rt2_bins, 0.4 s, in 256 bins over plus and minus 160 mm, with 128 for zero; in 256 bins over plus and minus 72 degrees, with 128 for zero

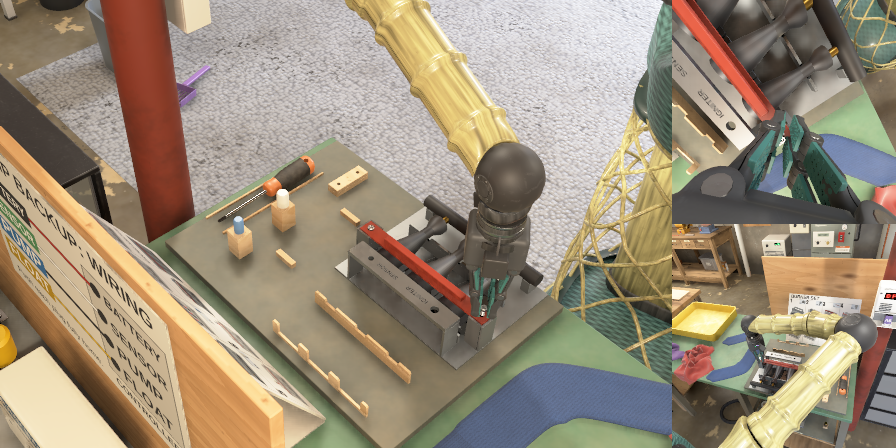R 667 -191 110, 0 0 -100, -40 92 0, 9. Camera 1481 71 1108, -59 -37 -72, -54 84 1

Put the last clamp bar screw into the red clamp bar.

0 128 127 120 127 128 128 254
